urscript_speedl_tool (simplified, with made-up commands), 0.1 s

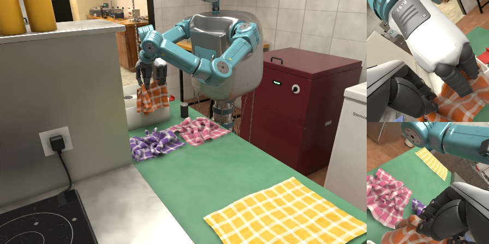R -109 381 1201, 0 100 0, 44 0 -90, 0, tips 15 35 125, 23 50 125, 5 51 126. L -174 380 1160, -1 100 0, 62 0 -78, 1, tips 12 -35 125, 20 -49 125, 4 -53 124. Base. Camera 601, -1 44 90, 100 3 0

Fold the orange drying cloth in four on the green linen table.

right: speedl(in_tool([0.000, 0.000, 0.000, 0.00, 0.00, 0.00]), a=5)
right: rq_move(255)
right: set_thumb([0.000, 0.000, 0.000])
right: set_index([0.000, 0.000, 0.000])
right: set_middle([0.000, 0.000, 0.000])
left: speedl(in_tool([0.000, 0.000, 0.000, 0.00, 0.00, 0.00]), a=5)
left: rq_move(255)
left: set_thumb([0.000, 0.000, 0.000])
left: set_index([0.000, 0.000, 0.000])
left: set_middle([0.000, 0.000, 0.000])
set_base([0.000, 0.000, 0.00])
